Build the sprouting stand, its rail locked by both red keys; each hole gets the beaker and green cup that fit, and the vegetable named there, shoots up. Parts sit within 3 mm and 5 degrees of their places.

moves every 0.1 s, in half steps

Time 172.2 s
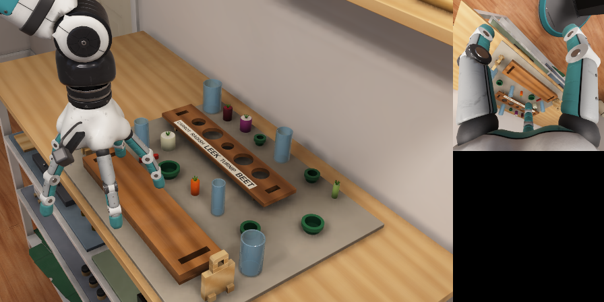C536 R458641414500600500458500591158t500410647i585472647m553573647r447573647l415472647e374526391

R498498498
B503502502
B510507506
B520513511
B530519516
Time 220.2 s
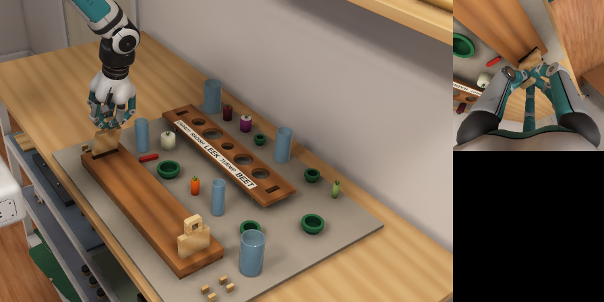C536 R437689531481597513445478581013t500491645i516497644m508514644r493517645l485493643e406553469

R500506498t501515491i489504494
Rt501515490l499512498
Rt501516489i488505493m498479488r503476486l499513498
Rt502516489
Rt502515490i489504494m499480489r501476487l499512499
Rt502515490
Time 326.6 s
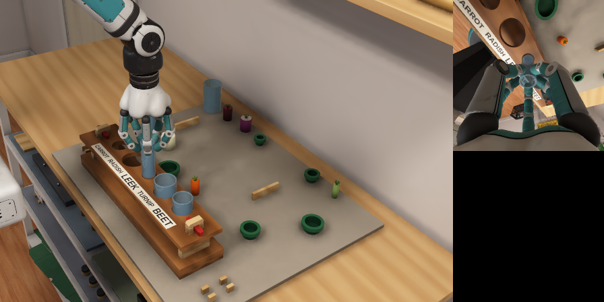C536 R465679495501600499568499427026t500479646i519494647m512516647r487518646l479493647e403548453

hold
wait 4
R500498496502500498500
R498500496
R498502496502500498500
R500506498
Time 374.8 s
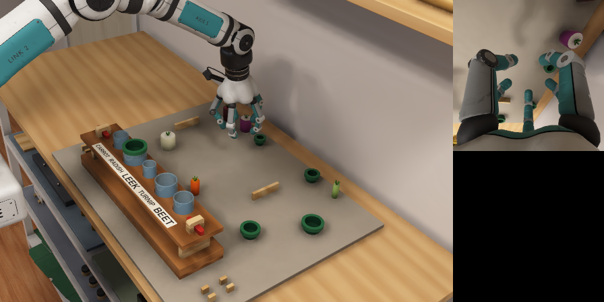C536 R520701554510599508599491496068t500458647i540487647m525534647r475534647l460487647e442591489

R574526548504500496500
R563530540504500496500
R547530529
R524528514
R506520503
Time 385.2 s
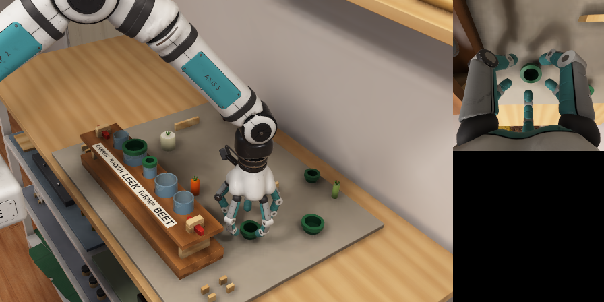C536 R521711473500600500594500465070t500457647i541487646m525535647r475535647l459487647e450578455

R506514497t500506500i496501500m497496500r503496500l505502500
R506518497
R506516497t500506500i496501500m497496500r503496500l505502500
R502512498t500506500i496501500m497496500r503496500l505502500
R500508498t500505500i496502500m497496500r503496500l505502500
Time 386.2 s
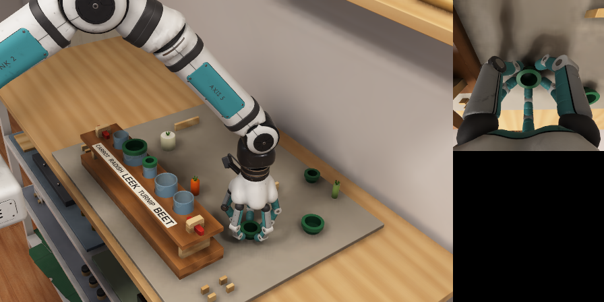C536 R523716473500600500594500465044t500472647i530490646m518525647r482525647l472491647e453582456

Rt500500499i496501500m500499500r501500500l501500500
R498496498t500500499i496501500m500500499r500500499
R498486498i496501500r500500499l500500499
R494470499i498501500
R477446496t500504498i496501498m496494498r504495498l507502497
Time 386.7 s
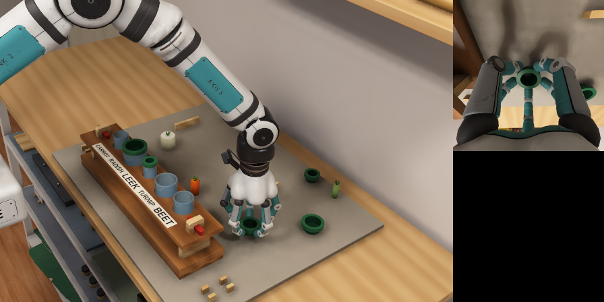C536 R522712472500600500594500465045t500472647i527491647m518525647r482525647l472491647e451579455

R459424494t500507497i492503496m493490496r507491496l512504495
R439414492t500509496i489504494m491488494r509488494l515505494
R426416490500498500500m491489495r508489495
R420416488
R420416488
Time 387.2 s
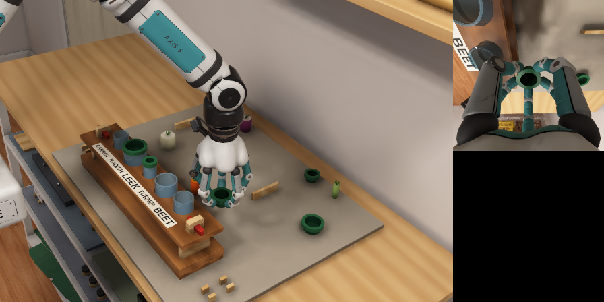C536 R504689470501600500594499466041t500473646i526492646m517523647r483524646l474491647e432560451

R420420488
R422430488
R435472491
R453518493
R477534496
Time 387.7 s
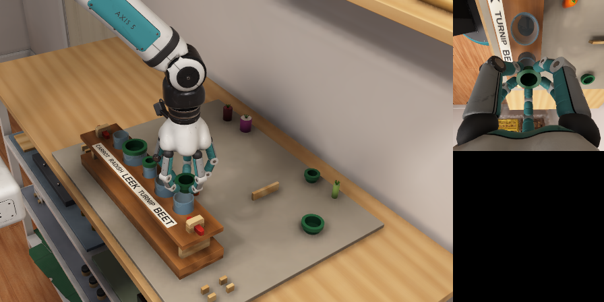C536 R487682468501600500594499466041t500473646i526492646m517523647r483524646l474491647e414550448

R494526497
R500512498
R498502498
hold
hold
R500500498
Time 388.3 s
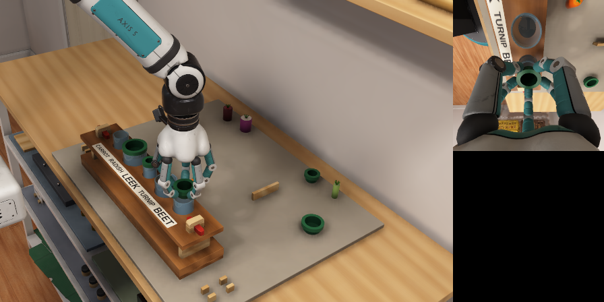C536 R487684468500600500594500466041t500473646i526492646m517523647r483524646l474491647e416551448

R498504498
R496508498500502498500
R496510498500502496500
R498508498t500508497i489503496m491491495r508490495l513503495
R498508498
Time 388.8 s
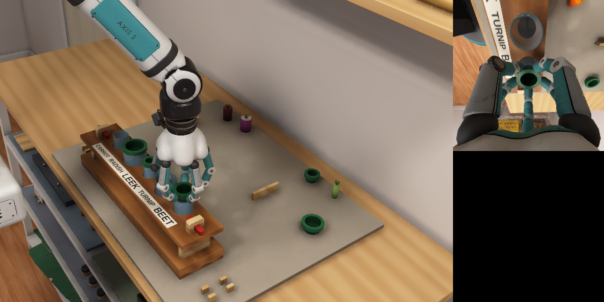C536 R486687468502600499594498465041t500473646i526491646m517523647r483524646l474491647e416552448

R500508498
R500508498
R500508498
R498508498
R498508498
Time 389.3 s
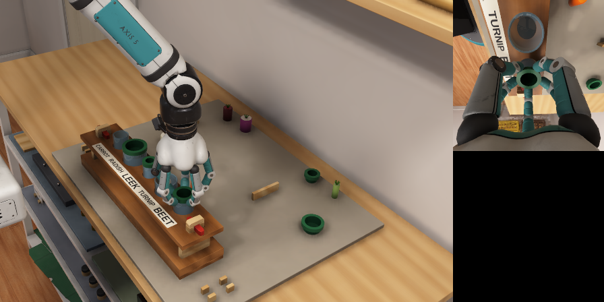C536 R486690468502600499594498465041t500473646i526491646m517523647r483524646l474491647e418552449

R500506498
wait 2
Rt500505498i493502497m494494497r505494497l509502497
R498500498t500501499i498501499m499498499r501498499l502501499
Rt500499500i501500500m500501500r500501500l499500500
Rm500501500r500501500
Rt500499500i501500500m500501500r500501500l499500500
Rt500499500i501499500m501501500r499501500l499499500
Rt500496500i504498500m502503500r498503500l497498500
Rt500494500i506498500m503505500r496505500l494498500
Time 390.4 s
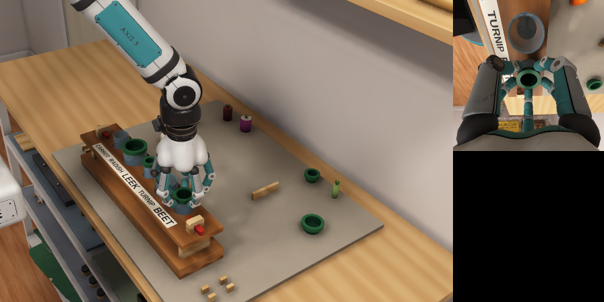C536 R486690468502600499594498465046t500470646i528491646m519525647r481526647l471490647e419553449

Rt500494500m503504500r497504500
Ri504499500r499502500
R500496500m500500499r500499500l499500500
R500484500t500496501i504499501m502502500r499502500l497499500
R504468500t500493500i507498500m504505500r496505500l494498499
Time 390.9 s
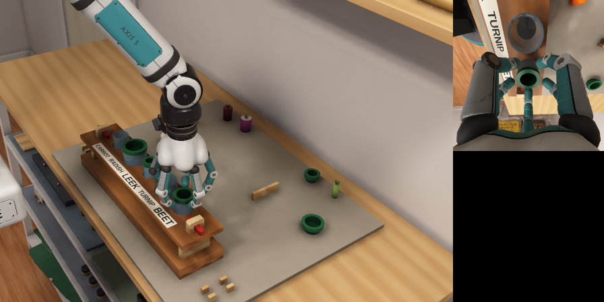C536 R486689468502600499594498465056t500464646i534489646m521529646r479529647l466489647e418552449

R532458503500502500500t500490500i510497500m506508500r494508500l491497499
R567460507
R596490512500504502500r497504500
R614526514500508502500
R620546515500508500500
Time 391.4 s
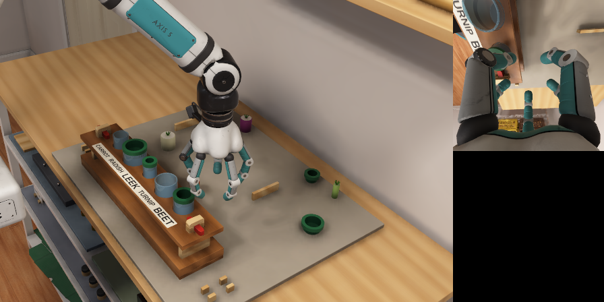C536 R506685471501600499593499462075t500454646i544486647m527537646r473537647l457486646e429559451

R620548515500508498500
R618546515500510498500
R616544514502510500500
R612544514502508500500
R604542513500506498500
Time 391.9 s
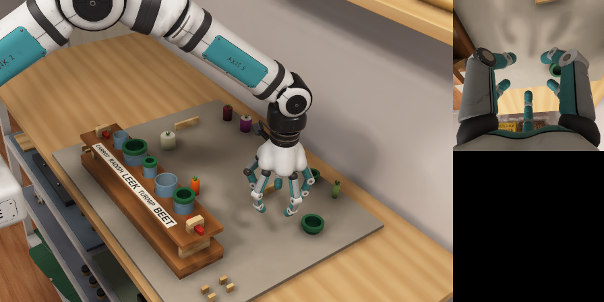C536 R539698476499600499589501455076t500454646i544486647m527537646r473537647l457486646e454583456

R594540512500506498500
R580538512
R563538509502504498500
R537536504
R512528501
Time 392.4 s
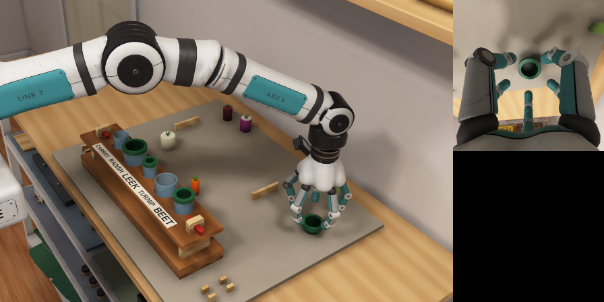C536 R559709479499600500587501451076t500454646i544486647m527537646r473537647l457486646e466610458

hold
R498500500
hold
hold
R498506500t500502500i498501500m498498500r502498500l502501500
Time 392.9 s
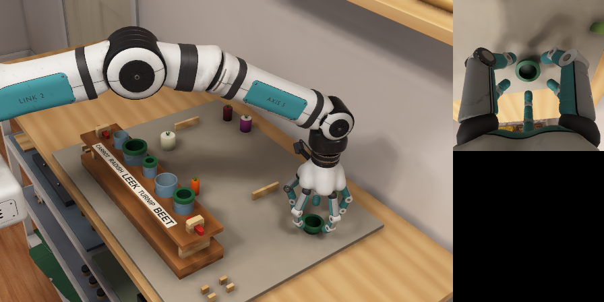C536 R559711479500600500587500451076t500454646i544486647m527537646r473537647l457486646e466611458

R496514498500498498500t500504500i495502500m497496500r503496500l504501500
R496518498t500504500
R496516500t500504500i495501500m497496500r503496500l504501500
R498514500t500504500i495501500m497496500r503496500l504501500
R498508498t500504500i495501500m497496500r503496500l504502500
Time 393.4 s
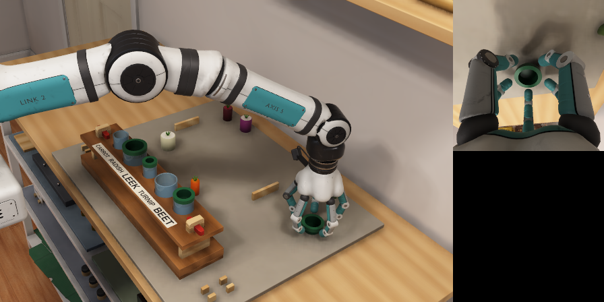C536 R559716479501600500588499452064t500459646i538487646m524532646r477532647l462487646e466613458

R498504498t500504500i496502500m497496500r503496500l504502500
R498502498t500504500i496502500m497496500r503496500l504502500
Rt500504500i496502500m497496500r503496500l504501500
Rt500504500i495501500m497496500r503496500l504501500
Rt500504500i495501500m497496500r503496500l504501500
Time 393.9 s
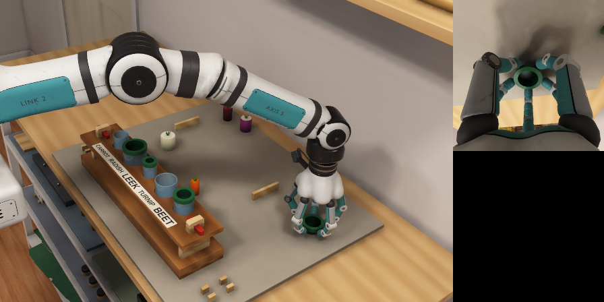C536 R559717479501600500588499452051t500465646i532490647m519526646r481527647l467489646e467614458

Rt500504500i495501500m497496500r503496500l504501500
R496496500t500499500i500500499m497496500r500500499l504501500
R494484501t500502499i496501498m498497498r503496498l502501499
R486468500t500505498i492503496m495494496r506492496l507502497
R462458500500502500500t500510497i487504495m493491495r508489495l511504495
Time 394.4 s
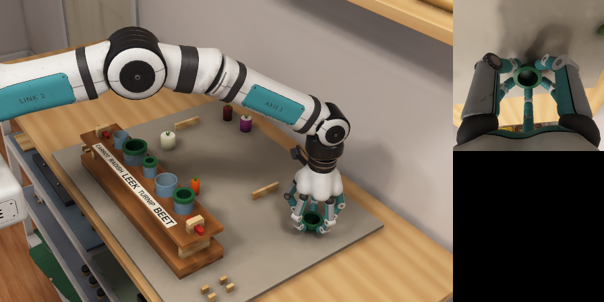C536 R558714479501600500588499452047t500467646i530490646m518524646r482525646l469490646e466610458

R434456501500506500500
R414454503500508500500
R400452505500510500500t500508497m494491496l511504496
R390452506500512502500
R384452504500514502500
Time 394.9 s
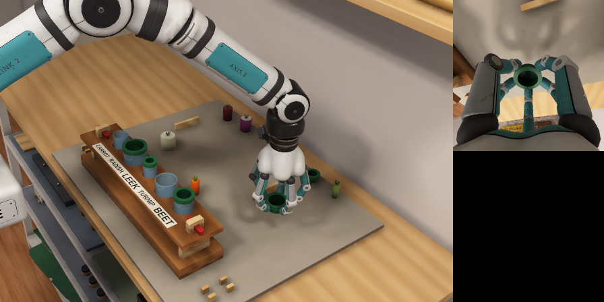C536 R534701480501600500583499445045t500468646i529491646m517524646r482525646l470490646e452581458

R384454502498514502500
R384452504498514502500
R384452504500516502500
R384452504500514502500
R386454502500514502500
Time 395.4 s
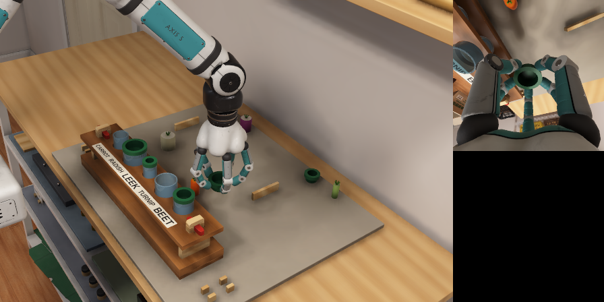C536 R502688481501600499575499434045t500468646i529491646m517524646r482525646l470490646e429559455

R386454502500514502500
R394464501500510502500
R412484503500508502500
R440506502
R472518499498502502500i488502496r506489495l511505496
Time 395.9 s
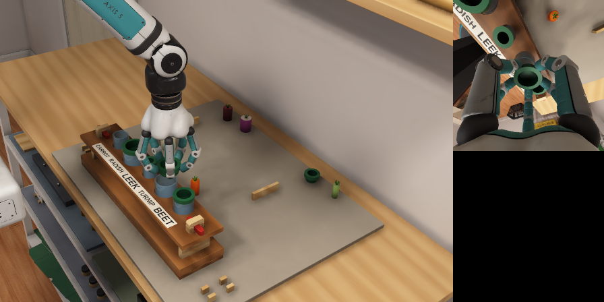C536 R477682481501600499569499427045t500468646i529491646m517524646r482525646l470490646e409549451

R492518499
R498510498
hold
hold
hold
hold
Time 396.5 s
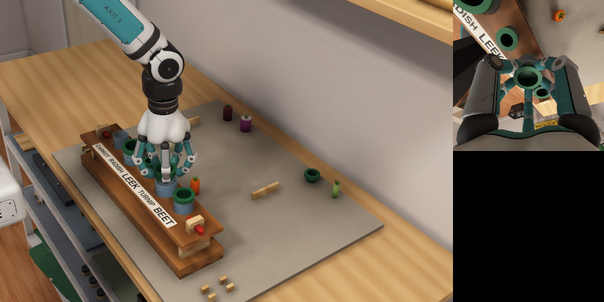C536 R476685482501600499568499427045t500468646i529490646m517524646r482524646l470490646e411550452

R502498498
R502498496
hold
hold
hold
R500502498
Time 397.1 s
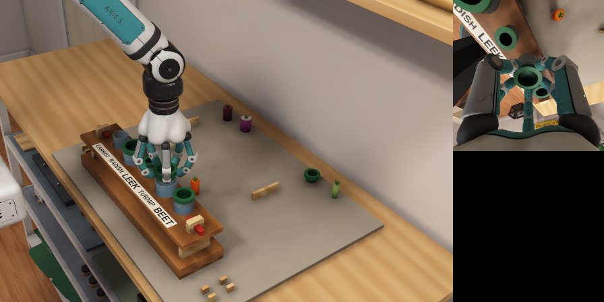C536 R476685481501600499568499427045t500468646i529490646m517524646r482524646l470490646e411550452

R500506498502500502500
R500508498
R500510498
R500510498
R500508498
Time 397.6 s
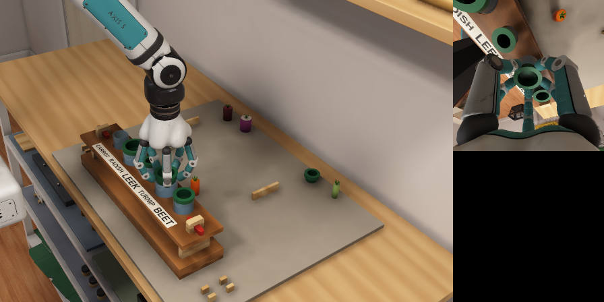C536 R476688481500600499569500427045t500468646i529490646m517524646r482524646l470490646e413551453

R500506498
R500508498
R498508498
R498508498
R498506498
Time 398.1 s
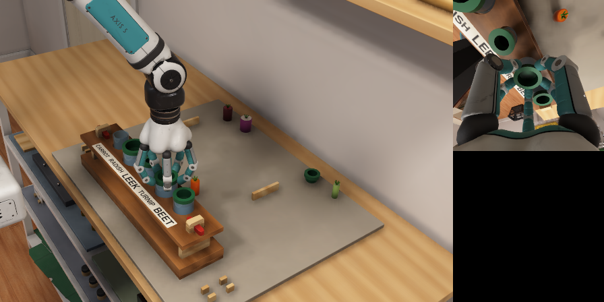C536 R476690481500600499568500427045t500468646i529490646m517524646r482524646l470490646e415552453

hold
Rt500509496i489501496m495491496r505489496l511505495
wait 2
R500500498t500506498i492501498m496494498r503493498l507503497
R500502498t500501500i498500500m499499500r501498500l502501500
Rt500499500i501500500m500501500r500501500l499500500
hold
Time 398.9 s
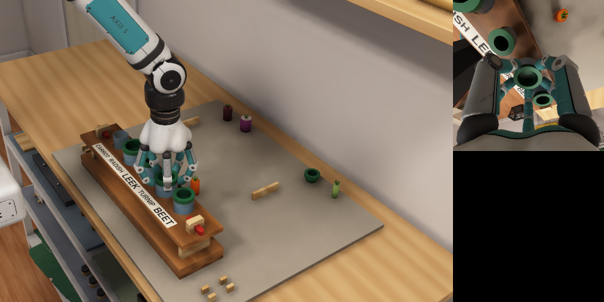C536 R477690481500600499568500427048t500466646i531490647m518524646r482526647l469490646e415552454

Rt500499500i501500500m501501500r499501500l499500500
Rt500499500l499500500
Rt500496500i504499500m502503500r497503500l496499500
Rt500495500i506498500m504506500r496505500l494498500
Rl496498500
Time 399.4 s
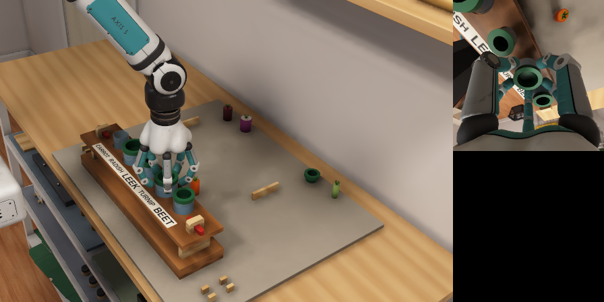C536 R477691481500600499568500427057t500462646i535489647m521528646r479529647l464488646e415552454

R500496496t500499500i503499500l498499500
R500484498
R500470504
R507460531500490500500
R519456564502478500500
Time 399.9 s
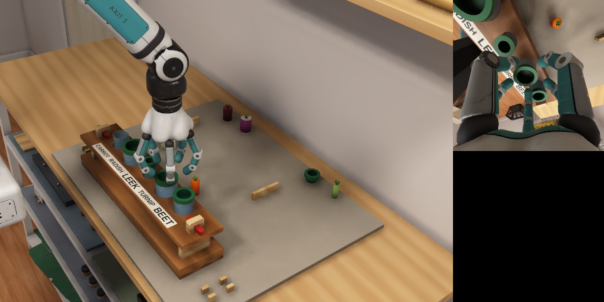C536 R478684486500600500572500431061t500462646i537488647m523531646r477531647l463488646e412551453

R530476593504466498500
R534504609506458495500
R537520617505450493500
R537522617505446493500
R535520617505442491500
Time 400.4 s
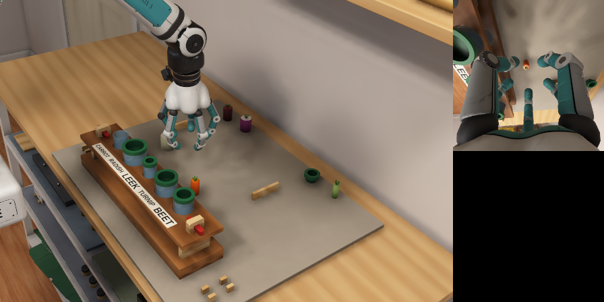C536 R487686518503600504595498469061t500462646i537488647m523531646r477531647l463488646e421558466

R535520617505438489500
R537520617505436489500
R537520617505436487500
R536520615505438487500
R536520615505438487500
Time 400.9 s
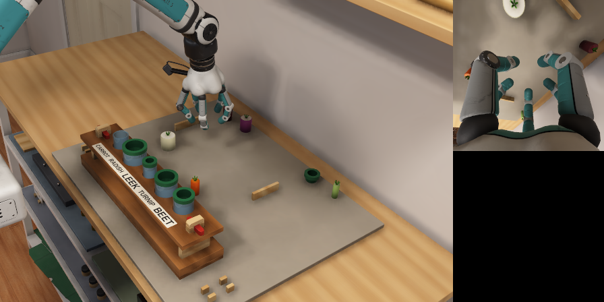C536 R497692551509599511595488528061t500462646i537488647m523531646r477531647l463488646e429572483

R539520617502440486500
R539520617500444486500
R536518611500450486500
R533518603503456488500
R530518589501464490500
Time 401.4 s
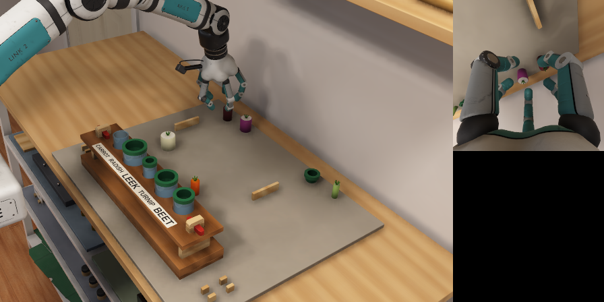C536 R506698583514598516570479568061t500462646i537488647m523531646r477531647l463488646e435595499

R526522574501472492500
R520524558501480494500
R512526533502488496500
R503522512
R502510500
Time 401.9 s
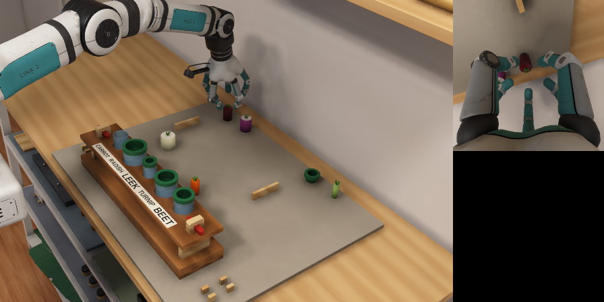C536 R510705594515597518559477577061t500462646i537488647m523531646r477531647l463488646e438617506

R500502496
hold
hold
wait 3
R499496494
hold
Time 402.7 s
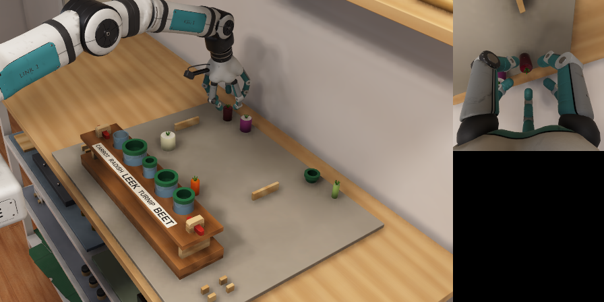C536 R510705594515597518560476577061t500462646i537488647m523531646r477531647l463488646e438617506

hold
hold
Rt500502500i498501500m499499500r502498500l501501500
R498502496t500504500i495502500m497496500r503496500l504502500
R498510496t500504500r503496500
R499518494t500504500i495501500r503495500l504501500
